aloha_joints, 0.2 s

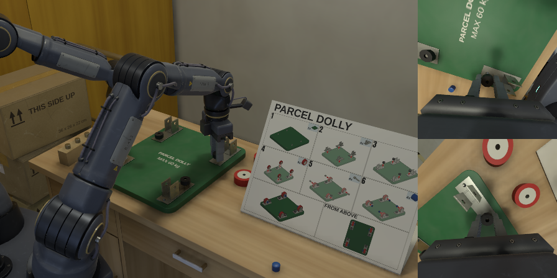R joints -18 44 -23 70 -4 68 -148, 578 -207 801, 0 0 -100, -51 -86 -1, 25. L joints -48 37 -25 94 -4 61 133, 438 21 816, 0 0 -100, -97 -24 0, 27. Torso joints 337. Base. Camera -411 -912 1550, 70 52 -50, 59 -81 -2
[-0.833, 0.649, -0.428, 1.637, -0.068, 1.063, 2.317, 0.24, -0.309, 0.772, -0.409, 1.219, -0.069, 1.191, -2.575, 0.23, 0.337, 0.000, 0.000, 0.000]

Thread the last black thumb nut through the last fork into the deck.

[-0.830, 0.655, -0.427, 1.637, -0.066, 1.056, 2.316, 0.19, -0.309, 0.772, -0.410, 1.219, -0.070, 1.192, -2.575, 0.20, 0.337, 0.000, 0.000, 0.000]
